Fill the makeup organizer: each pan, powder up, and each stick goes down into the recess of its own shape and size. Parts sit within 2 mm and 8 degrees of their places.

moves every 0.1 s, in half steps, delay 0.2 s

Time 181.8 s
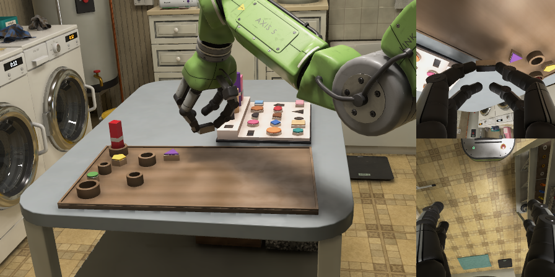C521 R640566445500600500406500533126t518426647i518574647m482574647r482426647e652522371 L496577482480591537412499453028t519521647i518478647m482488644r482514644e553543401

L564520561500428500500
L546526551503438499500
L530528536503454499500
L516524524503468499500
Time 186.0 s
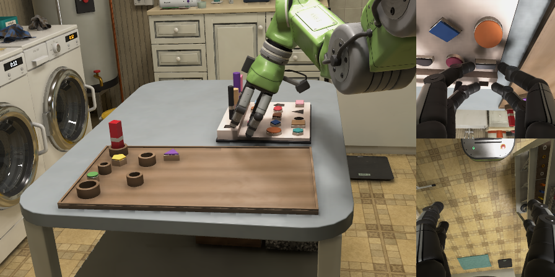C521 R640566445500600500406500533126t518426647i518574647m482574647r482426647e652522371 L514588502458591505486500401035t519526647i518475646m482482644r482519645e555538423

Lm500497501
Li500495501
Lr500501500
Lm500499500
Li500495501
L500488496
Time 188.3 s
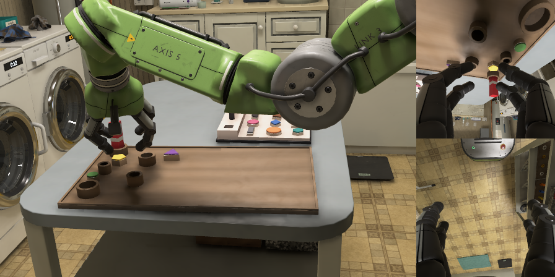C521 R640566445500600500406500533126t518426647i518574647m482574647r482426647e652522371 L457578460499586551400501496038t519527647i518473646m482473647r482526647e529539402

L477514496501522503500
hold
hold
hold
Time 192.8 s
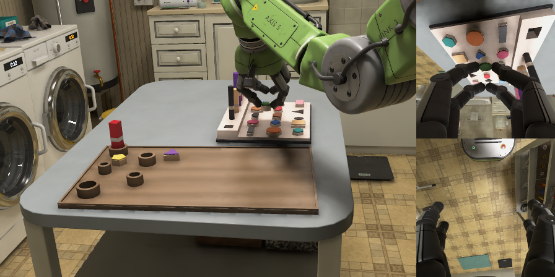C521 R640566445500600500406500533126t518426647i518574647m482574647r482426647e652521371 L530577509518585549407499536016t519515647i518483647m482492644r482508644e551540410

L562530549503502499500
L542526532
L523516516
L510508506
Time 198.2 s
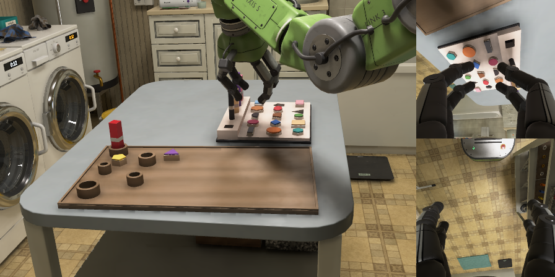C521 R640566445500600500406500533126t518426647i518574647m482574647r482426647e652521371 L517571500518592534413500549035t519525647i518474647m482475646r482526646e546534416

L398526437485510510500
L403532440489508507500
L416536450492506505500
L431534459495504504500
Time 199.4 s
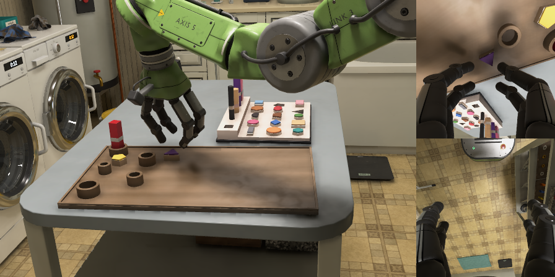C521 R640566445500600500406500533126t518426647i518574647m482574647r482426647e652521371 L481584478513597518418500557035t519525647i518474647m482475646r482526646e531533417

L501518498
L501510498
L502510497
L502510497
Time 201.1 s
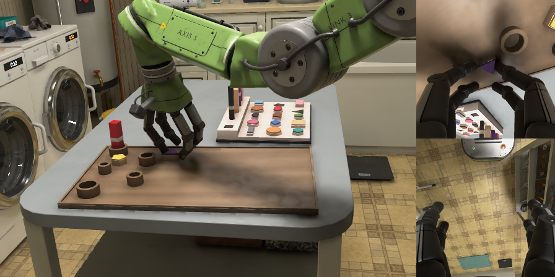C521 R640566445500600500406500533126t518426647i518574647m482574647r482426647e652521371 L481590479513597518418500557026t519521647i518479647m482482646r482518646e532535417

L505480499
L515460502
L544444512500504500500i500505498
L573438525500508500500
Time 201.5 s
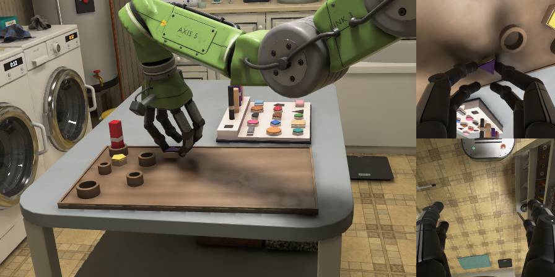C521 R640566445500600500406500533126t518426647i518574647m482574647r482426647e652521371 L482587479513597518418500557024t519520647i518480647m482485646r482515646e532535417

L599450541500514500500
L612468551501522498500
L617486561499530497500
L616494567499534497500
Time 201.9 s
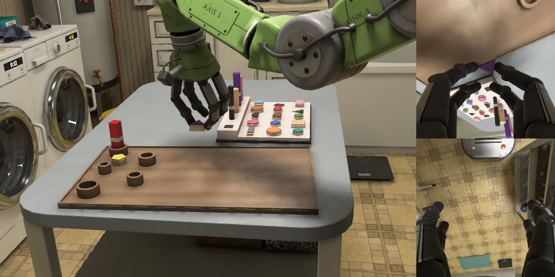C521 R640566445500600500406500533126t518426647i518574647m482574647r482426647e652521371 L498577485513598518422499563023t519520647i518480647m482485646r482515646e538533417

L610500573499536497500
L605502577501536498500
L600506583501536498500
L596510590503534499500
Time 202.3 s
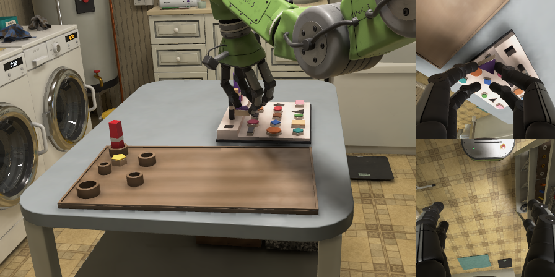C521 R640566445500600500406500533126t518426647i518574647m482574647r482426647e652521371 L518576498517598514437500577023t519520647i518480647m482485646r482515646e544531423

L589514593503528499500
L585518592503522499500
L575520582502516501500
L562520567502512501500
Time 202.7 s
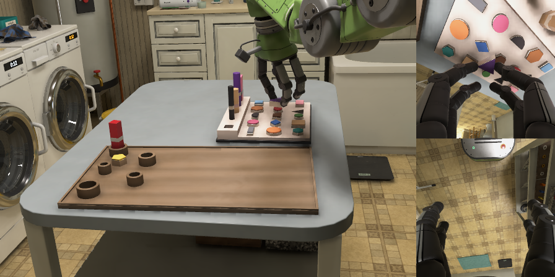C521 R640566445500600500406500533126t518426647i518574647m482574647r482426647e652521370 L540579519521597509458501591023t519520647i518480646m482485646r482515646e547528437

L543518545503508499500
L527514528504506500500
L513508513
L505502503
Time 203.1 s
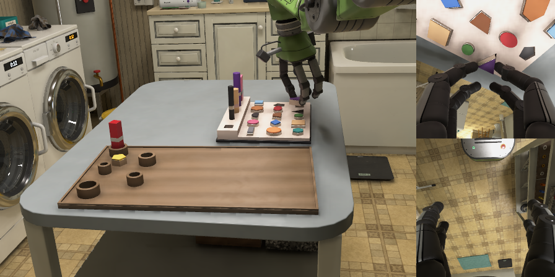C521 R640566445500600500406500533126t518426647i518574647m482574647r482426647e652521370 L552584531521597507466501594023t519520647i518480646m482485646r482515646e551522450

hold
hold
L504510498495500513500
L505522499492500525500
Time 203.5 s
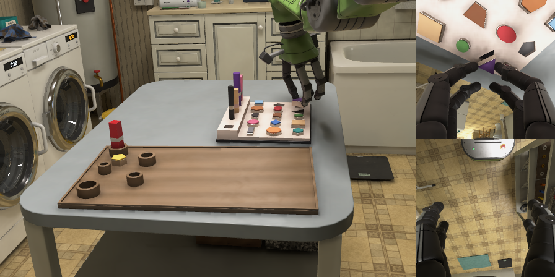C521 R640566445500600500406500533126t518426647i518574647m482574647r482426647e652521370 L553585533521597508467500594023t519520647i518480646m482485646r482515646e552522451

L507520497495500520500
L504512498497500510500
L504504498
L503500499500500500500
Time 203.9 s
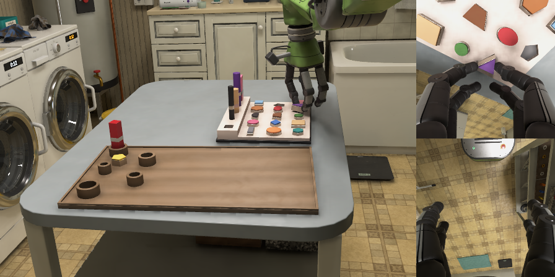C521 R640566445500600500406500533126t518426647i518574647m482574647r482426647e652521370 L553589533509600504467500594023t519520647i518480646m482485646r482515646e555521453

L502498497503500495500
L498498496505500487500
L496498495506500482500
L496498495506500482500
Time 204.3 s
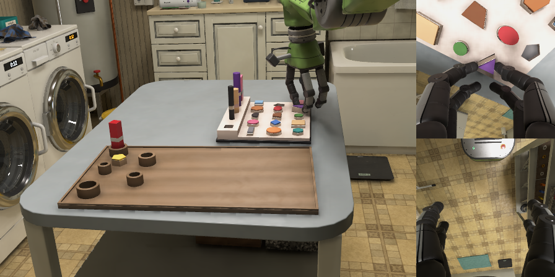C521 R640566445500600500406500533126t518426647i518574647m482574647r482426647e652521370 L554589533511599504467500594023t519520647i518480646m482485646r482515646e555521454

L498498496504500489500
L499498497503500495500
hold
hold
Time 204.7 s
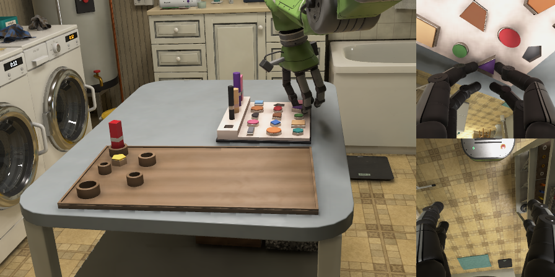C521 R640566445500600500406500533126t518426647i518574647m482574647r482426647e652521370 L553589533521597507467500594023t519520647i518480646m482485646r482515646e552522452

Lt500498499i500502500
Lt500501500i500501500
Li500499500m500499500r500501500
Lt500502500i500498500m500498500r500502500
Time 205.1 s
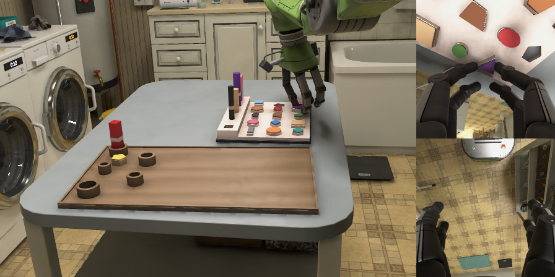C521 R640566445500600500406500533126t518426647i518574647m482574647r482426647e652521370 L553589533521597508467500594024t519520647i518480647m482485646r482515646e552522452

Lt500502500i500497500m500497500r500503500
Lt500503500i500497500m500496500r500504500
Lt500504500i500495500m500496500r500504500
Lt500504500
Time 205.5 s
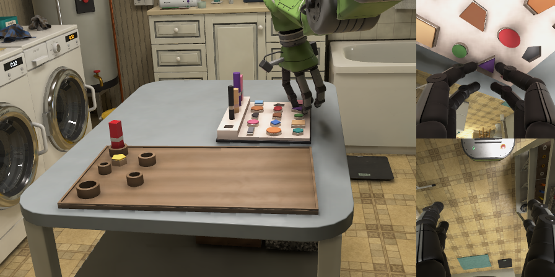C521 R640566445500600500406500533126t518426647i518574647m482574647r482426647e652521370 L553589533521597508467500594027t519522647i518479647m482484646r482516646e552522452

Lt500503500i500496500
Lt500502500
hold
L502496497
Lt500498500i500501500m500496501r500504501
Lt500497499i500504499m500501500r500499500
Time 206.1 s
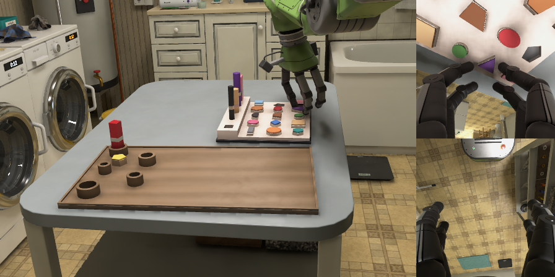C521 R640566445500600500406500533126t518426647i518574647m482574647r482426647e652521370 L553589533521597508467500594037t519527647i518473646m482480646r482520646e552522452

L499486497t500497499
L498466496500498500500t500499500i500501500m500499500r500501500
L485440491500488500500i500500501m500497501r500503501
L464416483499474502500
L438408472499456502500
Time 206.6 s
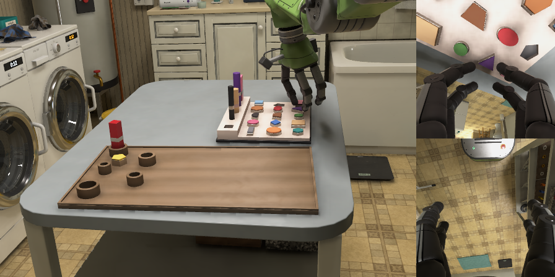C521 R640566445500600500406500533126t518426647i518574647m482574647r482426647e652521370 L552586533521597508466500594031t519524646i518477646m482479646r482520646e552522451

L413416462499440502500r500501500
L392436454496428502500
L381454450495420501500
L377468448495418501500
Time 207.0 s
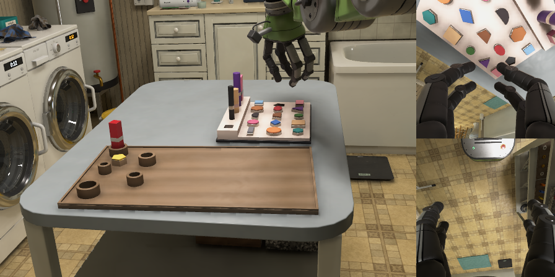C521 R640566445500600500406500533126t518426647i518574647m482574647r482426647e652521370 L540569528517598514441499581032t519524647i518476647m482477647r482523647e548521445

L377476448495416501500
L376482447495418501500
L377486445495420501500
L376488442495420501500
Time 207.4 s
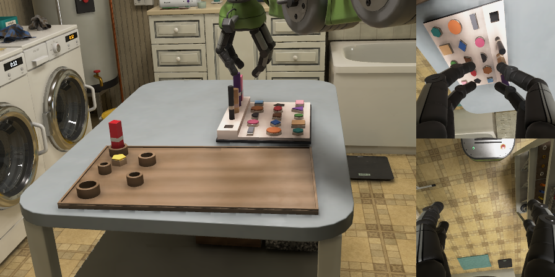C521 R640566445500600500406500533126t518426647i518574647m482574647r482426647e652521371 L515562518507598518406500535032t519524647i518476647m482477647r482524647e541519438

L378490443497420501500
L379498442497422501500
L379508442497422501500
L382518441496424500500
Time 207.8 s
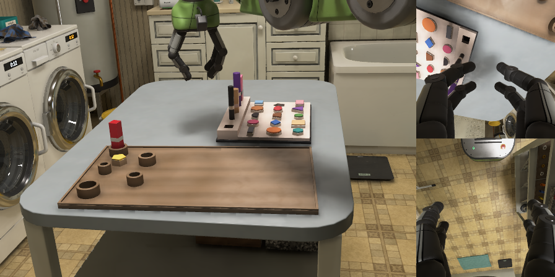C521 R640566445500600500406500533126t518426647i518574647m482574647r482426647e652521370 L489560507497599516403501478032t519524647i518476647m482477647r482524647e532516434

L383528442496424500500
L393534445497430501500
L408534452500438500500
L432532462500452500500
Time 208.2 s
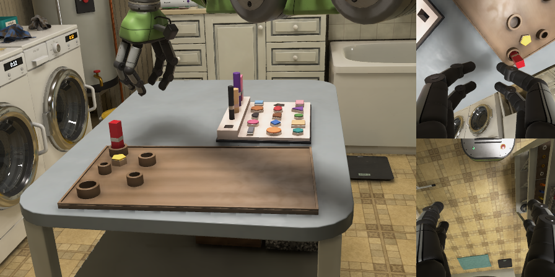C521 R640566445500600500406500533126t518426647i518574647m482574647r482426647e652521370 L464564495491599510429501430032t519524647i518476647m482477647r482524647e521513433

L455526473499468502500
L477518484501482503500
Le495524501
hold
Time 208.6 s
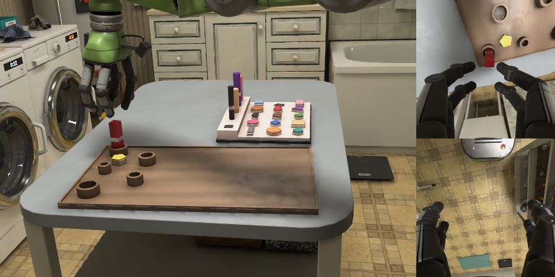C521 R640566445500600500406500533126t518426647i518574647m482574647r482426647e652521370 L448571487490599505458500409032t519524647i518476647m482477647r482524647e513510433

L503498499
hold
L501502498500500500500t500499500i500502500m500502500r500498500
L501508498t500497499i500505499m500505499r500495499
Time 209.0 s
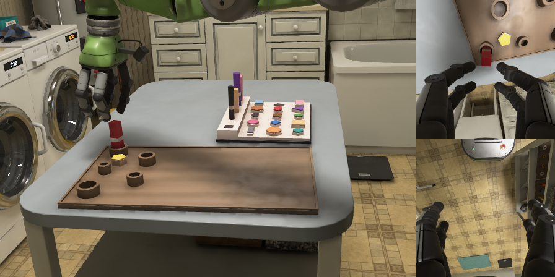C521 R640566445500600500406500533126t518426647i518574647m482574647r482426647e652521370 L447572486489599505461500408032t519524647i518476647m482477647r482524647e513512433

L502514497t500498500i500502500m500502500r500498500
L502518497t500498500i500503499m500503499r500497499
L502518497t500498500i500503499m500504499r500497499
L501516498t500499500i500501500m500502500r500499500
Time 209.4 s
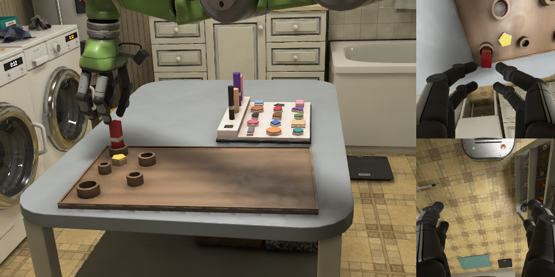C521 R640566445500600500406500533126t518426647i518574647m482574647r482426647e652521370 L447574487489599505461500408027t519522646i518479646m482480646r482521646e512513433

L501512498i500499501m500498501r500501501
L502510497i500498501r500502501
L502506497
hold
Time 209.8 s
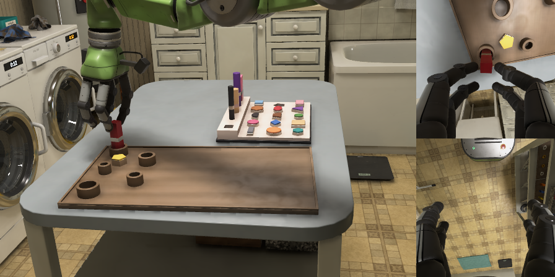C521 R640566445500600500406500533126t518426647i518574647m482574647r482426647e652521370 L447577486489599505461500408024t519521646i518481646m482482646r482519646e512514433

hold
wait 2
Lt500498500i500503500m500503500r500497500
Lt500492500i500508500m500505500r500492500
Lt500490500i500505500m500506500r500493500
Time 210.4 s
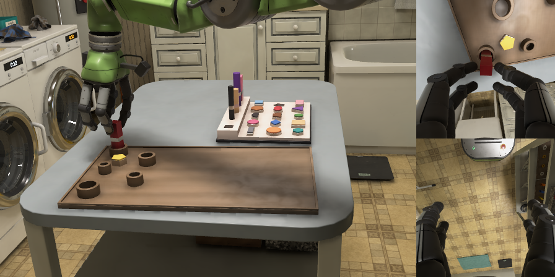C521 R640566445500600500406500533126t518426647i518574647m482574647r482426647e652521370 L447579486489599505461500408025t519521646i518479647m482479647r482521647e513514433

Lt500496500i500505500m500506500r500495500
Lt500502500i500501500m500506500r500495500
Lt500497499i500505498m500503499r500497499
L501498498t500491497i500510496m500507496r500492496
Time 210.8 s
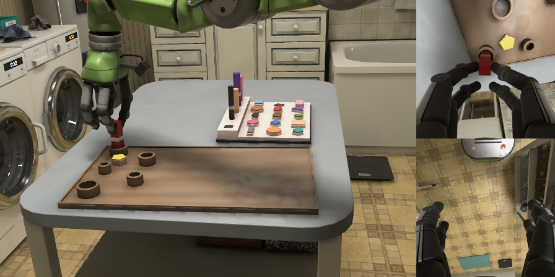C521 R640566445500600500406500533126t518426647i518574647m482574647r482426647e652521370 L447579486489599505461500408015t519515647i518483647m482486647r482513647e513514433

Lt500487495i500515494m500511494r500488494
L501494498i500516494m500511495r500489495
L504478498
L507460497500496500500
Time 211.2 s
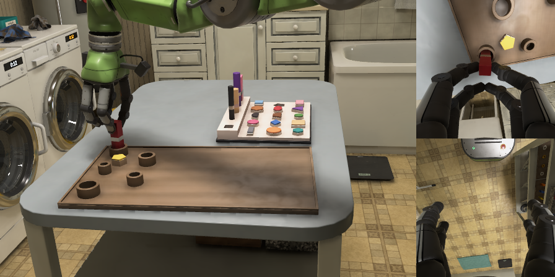C521 R640566445500600500406500533126t518426647i518574647m482574647r482426647e652521370 L447579487489599505461500408013t519513646i518484647m482493643r482506643e512514433

L516444500500486500500t500489496
L530438504500472500500
L550448509500454500500
L570468512498438499500
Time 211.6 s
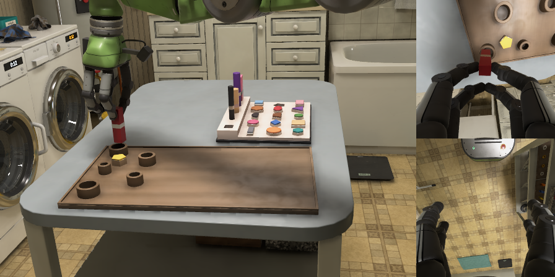C521 R640566445500600500406500533126t518426647i518574647m482574647r482426647e652521370 L449570487488599504468500405013t519513646i518484647m482494643r482505643e514512433

L582486514499426497500
L589494516499420497500
L592500518501418498500
L595502517501418498500
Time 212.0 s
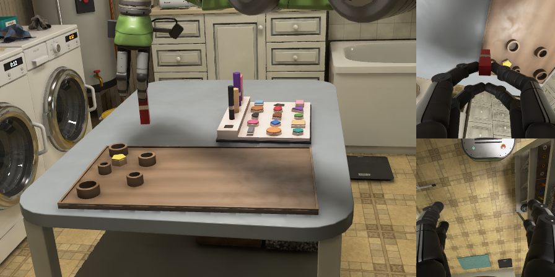C521 R640566445500600500406500533126t518426647i518574647m482574647r482426647e652521371 L463565490487599499512501401013t519513647i518484647m482494643r482505643e521510433

L596502518499418497500
L596504518499418497500
L596508518498418499500
L594510519498422499500
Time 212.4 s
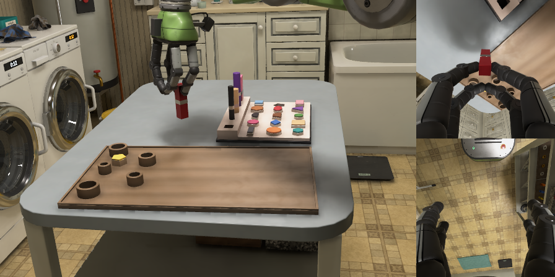C521 R640566445500600500406500533126t518426647i518574647m482574647r482426647e652521371 L480565493490599494559501420013t519513647i518484647m482494643r482505643e531508434

L582514519501432498500
L568518515501444498500
L549522508501460498500
L530520504500476500500
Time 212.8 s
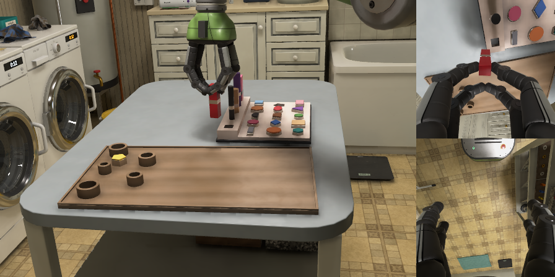C521 R640566445500600500406500533126t518426647i518574647m482574647r482426647e652521371 L500568498495599489594501467013t519513647i518484647m482494643r482505643e538504436

L515512502500488500500
hold
hold
hold
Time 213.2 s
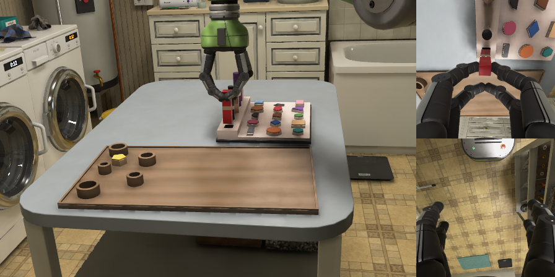C521 R640566445500600500406500533126t518426647i518574647m482574647r482426647e652521370 L506572500497599488598501482013t519513647i518484647m482494643r482505643e540504437

L496504491511500486500e488516486
L489510487518500474500
L489512487516500477500
L492506493510500487500
L497504493
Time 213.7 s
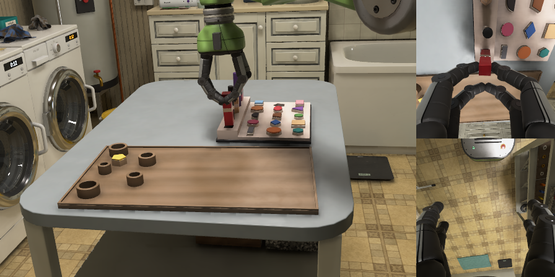C521 R640566445500600500406500533126t518426647i518574647m482574647r482426647e652522371 L505573499507600494598493482013t519513647i518484647m482494643r482505643e538507434

L498500496
L500500496
L499500495
L499500495
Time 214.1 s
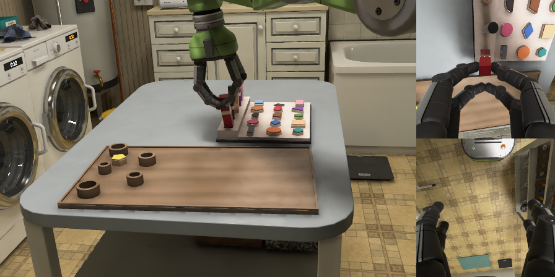C521 R640566445500600500406500533126t518426647i518574647m482574647r482426647e652521371 L504574498512599498598488482013t519513647i518484647m482494643r482505643e536507433

L501502498499500502500
L506500501495500509500
L511500504491500515500
L511498504492500514500
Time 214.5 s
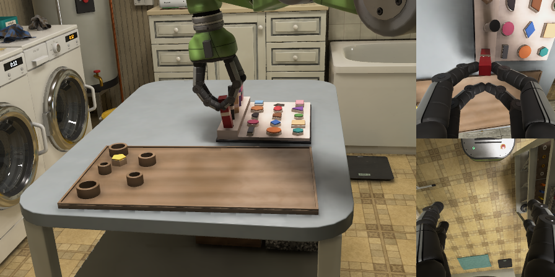C521 R640566445500600500406500533126t518426647i518574647m482574647r482426647e652521371 L504575498512599498598488482013t519513647i518484647m482494643r482505643e536508433

L506498501
hold
hold
hold
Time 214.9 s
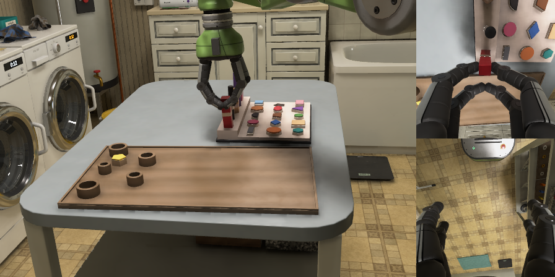C521 R640566445500600500406500533126t518426647i518574647m482574647r482426647e652521371 L505575499504600493598495482013t519513647i518484647m482494643r482505643e538508435

hold
L506506501494500506500
L511514504490500513500
L510516503493500512500
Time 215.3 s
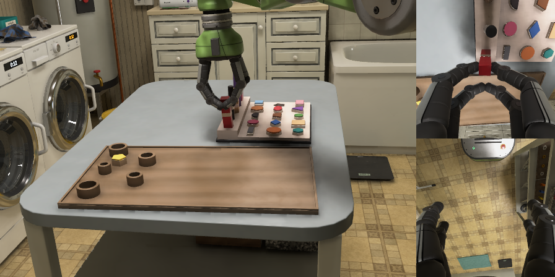C521 R640566445500600500406500533126t518426647i518574647m482574647r482426647e652521371 L505575499504600493598495482013t519513647i518484647m482494643r482505643e538508435

L504514500
hold
L500500496
hold
